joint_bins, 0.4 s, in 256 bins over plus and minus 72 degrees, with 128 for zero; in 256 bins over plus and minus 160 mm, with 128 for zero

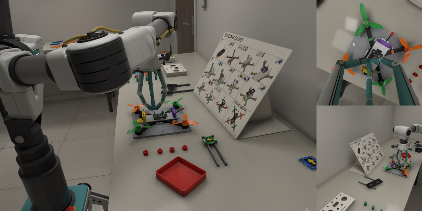R joints 109 38 -89 104 -83 93 -24, 509 -74 58, 1 0 -100, 1 -100 0, 5, tips 0 -8 199, 8 5 199, -8 4 200. Torso joints 211. Base. Camera 468 -860 428, 7 90 -42, 99 -11 -8

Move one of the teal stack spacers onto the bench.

130 113 130 123 131 130 139 0 128 128 128 128 128 128 128 128 128 128 128 128 128
